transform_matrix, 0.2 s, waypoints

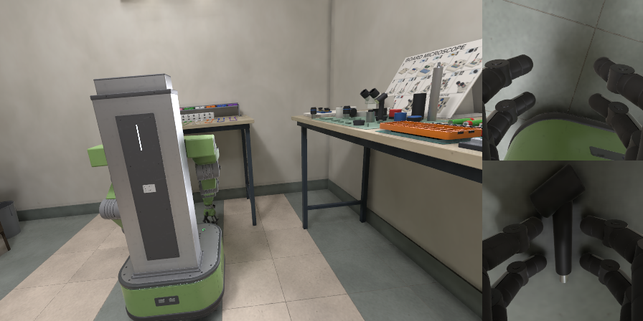R 597 -108 16, 0 0 -100, -37 -93 0, 30, tips 18 -23 147, 18 23 146, -18 23 146, -18 -23 147. L 368 167 280, 20 5 -98, 26 -96 1, 50, tips 18 33 147, 18 -33 147, -18 -33 147, -18 33 147. Base. Camera -1003 -337 943, 97 -3 -26, -5 -100 -8
right matrix: 0.927 -0.374 -0.001 0.597 -0.374 -0.927 -0.004 -0.108 0.001 0.004 -1.000 0.016; gripper: 0.030; thumb: 0.018 -0.023 0.147; index: 0.018 0.023 0.146; middle: -0.018 0.023 0.146; ring: -0.018 -0.023 0.147
left matrix: 0.943 0.263 0.202 0.368 0.258 -0.965 0.050 0.167 0.208 0.005 -0.978 0.280; gripper: 0.050; thumb: 0.018 0.033 0.147; index: 0.018 -0.033 0.147; middle: -0.018 -0.033 0.147; ring: -0.018 0.033 0.147
base: 0.000 0.000 0.000

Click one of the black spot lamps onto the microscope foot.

right matrix: 0.928 -0.374 0.001 0.597 -0.374 -0.928 -0.003 -0.108 0.003 0.003 -1.000 0.016; middle: -0.018 0.023 0.147; ring: -0.018 -0.024 0.147
left matrix: 0.943 0.263 0.202 0.368 0.258 -0.965 0.050 0.167 0.208 0.005 -0.978 0.279
